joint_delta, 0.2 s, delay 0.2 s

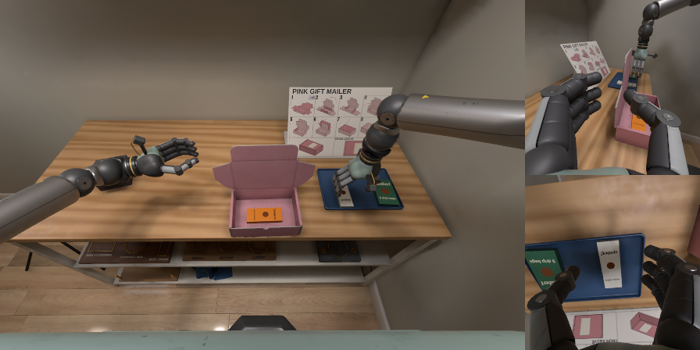R joints 98 44 -120 89 -66 6 46, 562 -312 120, 0 0 -100, 1 100 0, 88, tips 0 -56 145, 23 50 147, 0 50 147, -23 50 146. L joints 42 64 -64 87 -7 54 147, 587 212 256, 28 -96 0, -96 -28 -1, 30, tips 0 25 145, 23 -23 147, 0 -23 147, -23 -23 147. Torso joints 804. Base. Camera 132 0 725, 63 0 -78, 0 -100 0

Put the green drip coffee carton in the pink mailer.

R484508447312536576340497t500503499i500500499m500501500r500501500 L500500500499500500500501t500500500i500500500m500499500r500500500 B500500500
